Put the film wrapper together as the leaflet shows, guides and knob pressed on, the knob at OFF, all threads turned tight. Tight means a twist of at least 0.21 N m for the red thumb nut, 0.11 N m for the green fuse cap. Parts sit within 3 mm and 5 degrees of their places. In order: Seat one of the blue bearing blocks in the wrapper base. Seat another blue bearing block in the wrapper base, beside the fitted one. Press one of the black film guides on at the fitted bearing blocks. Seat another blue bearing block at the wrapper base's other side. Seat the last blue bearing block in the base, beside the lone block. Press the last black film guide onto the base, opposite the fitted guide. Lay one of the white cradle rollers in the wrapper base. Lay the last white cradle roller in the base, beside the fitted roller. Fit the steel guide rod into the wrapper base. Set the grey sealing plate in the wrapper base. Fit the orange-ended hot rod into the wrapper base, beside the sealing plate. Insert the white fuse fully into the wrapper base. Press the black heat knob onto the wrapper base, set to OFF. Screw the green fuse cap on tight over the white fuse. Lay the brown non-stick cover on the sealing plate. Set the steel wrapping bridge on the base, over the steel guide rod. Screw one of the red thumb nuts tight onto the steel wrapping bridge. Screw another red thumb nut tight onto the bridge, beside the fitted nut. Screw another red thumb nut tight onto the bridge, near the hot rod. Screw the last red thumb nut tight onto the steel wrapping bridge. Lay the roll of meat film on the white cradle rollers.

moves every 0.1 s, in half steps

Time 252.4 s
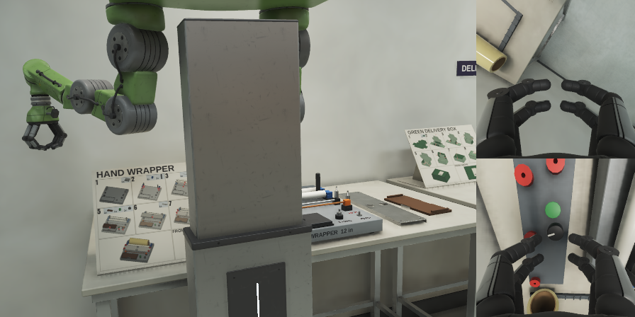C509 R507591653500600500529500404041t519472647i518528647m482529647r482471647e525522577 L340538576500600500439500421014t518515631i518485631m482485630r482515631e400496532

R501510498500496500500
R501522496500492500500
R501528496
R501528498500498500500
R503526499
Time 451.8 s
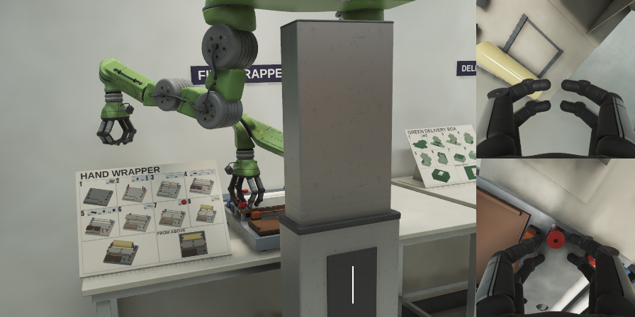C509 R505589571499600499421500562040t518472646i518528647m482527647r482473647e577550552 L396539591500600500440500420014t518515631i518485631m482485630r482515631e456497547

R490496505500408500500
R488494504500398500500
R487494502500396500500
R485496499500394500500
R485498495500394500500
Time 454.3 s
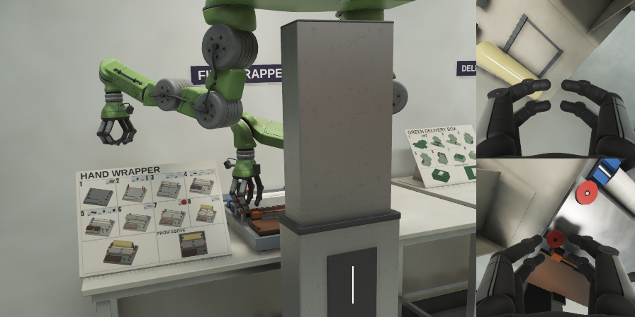C509 R506588565499600501561499579040t518472646i518528647m482527647r482473647e582536550 L396539591500600500440500420014t518515631i518485631m482485630r482515631e456497547

R508500513500396500500
R508500513500398500500
R504498512500416500500
R504498508500440500500
R501498503500468500500
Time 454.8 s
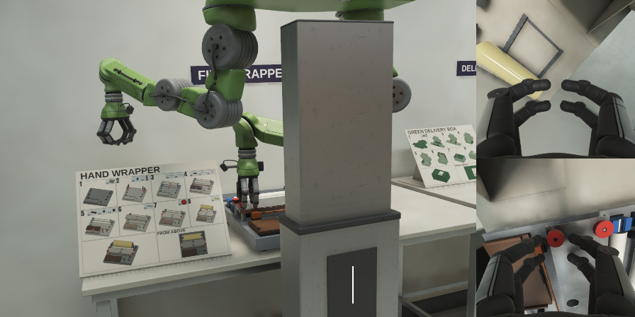C509 R507588568499600500486500599040t518472646i518528647m482527647r482473647e583533550 L396539591500600500440500420014t518515631i518485631m482485630r482515631e456497547

R502500501
R502500501500498500500
R503498499
hold
Rt501502500i500497500m500497500r500503500
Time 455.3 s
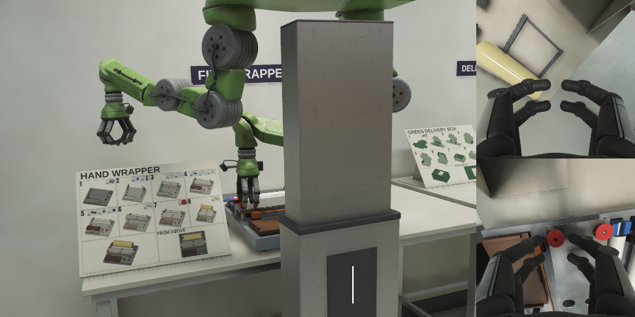C509 R507588568499600500480500598040t518472646i518528647m482527647r482473647e582533550 L396539591500600500440500420014t518515631i518485631m482485630r482515631e456497547

R503500499t501508500i500491500m500491500r500509500
Rt500512500i500488500m500488500r500512500
Rt500512500i500488500m500488500r500511500
Rt500505500i500499500m500494500r500506500
Rt500504498i500493497m500495498r500505498
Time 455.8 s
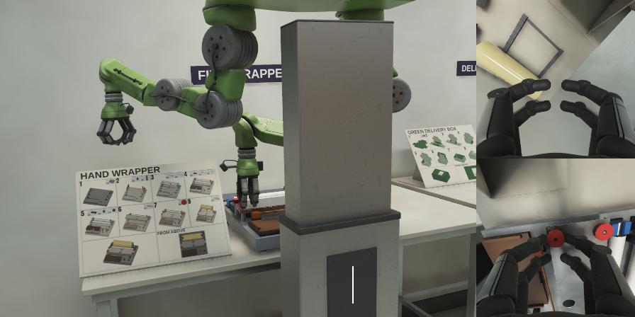C509 R507588568499600500481500598024t519481648i518521648m482515647r482485647e582533550 L396539591500600500440500420014t518515631i518485631m482485630r482515631e456497547

Rt500513495i500480492m500485493r500515493
Rt500521490i500468485m500474486r500526486
R503500499500504500500t500523489i500465482m500474485r500526485
R503500497502522501500t500524488i500465482m500479488r500521488
R503498492502544501500t500524489i500466483m500480489r500520489
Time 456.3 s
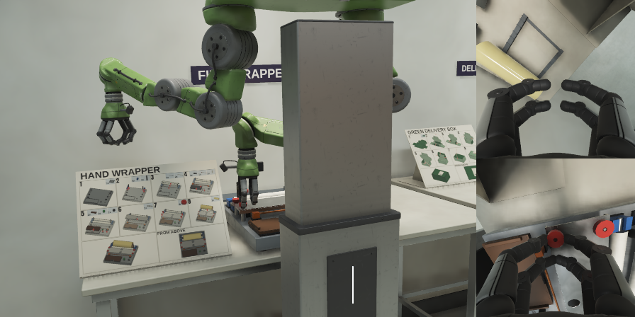C509 R507588568499600501491499600020t518482646i518519646m482505642r482495642e582533550 L396539591500600500440500420014t518515631i518485631m482485630r482515631e456497547

R501498490500572500500
R500500487500594500500
R496500486500602500500
R494498487500604500500
R491498489502606501500
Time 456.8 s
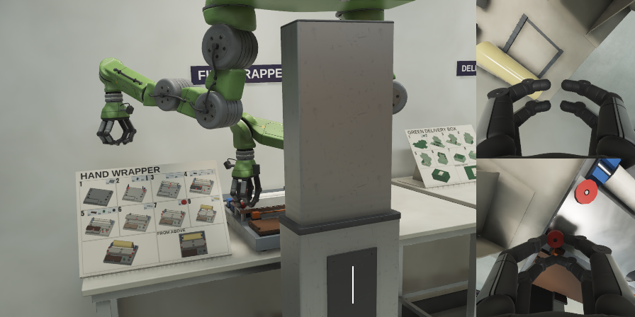C509 R505588564500600501570499571020t518482646i518518646m482505642r482495642e581536550 L396539591500600500440500420014t518515631i518485631m482485630r482515631e456497547

R489500490502606501500
R487500494501606503500
R487498495499606502500
R487498500500606500500
R487500502500606500500
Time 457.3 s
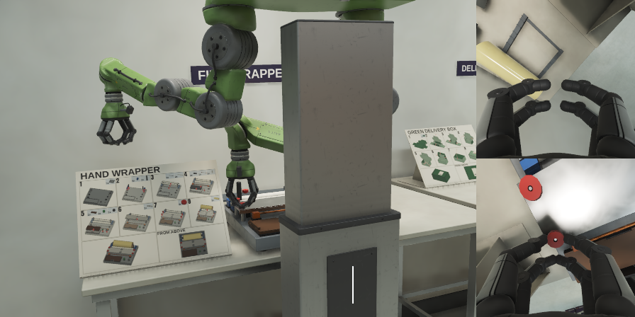C509 R501588563501600501598499482020t518482646i518519646m482505642r482495642e576539550 L396539591500600500440500420014t518515631i518485631m482485630r482515631e456497547

R488500504500604500500
R489500507500604500500
R492500510502604501500
R494500513502606501500
R495500513500606500500
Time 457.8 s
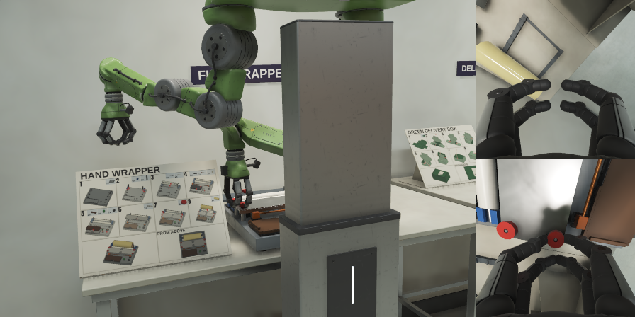C509 R498588566502600500541500409020t518483646i518519647m482505642r482495642e572542551 L396539591500600500440500420014t518515631i518485631m482485630r482515631e456497547

R499498515499606502500
R501498515499604502500
R505500516500604500500
R507500515500606500500
R510500514502606501500
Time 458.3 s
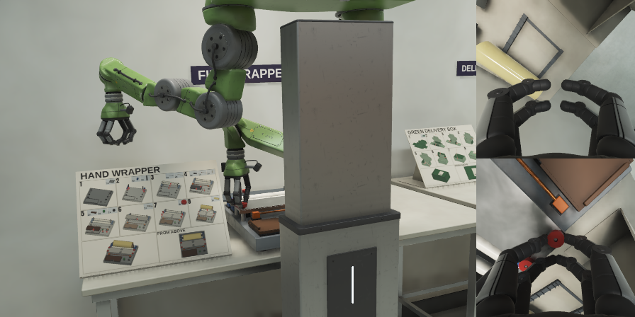C509 R499588570501600499448499415020t518483646i518519647m482505642r482495642e571544553 L396539591500600500440500420014t518515631i518485631m482485630r482515631e456497547

R513500511502604501500
R516500510500604500500
R516500508500604500500
R518500504500604500500
R519500500500604500500
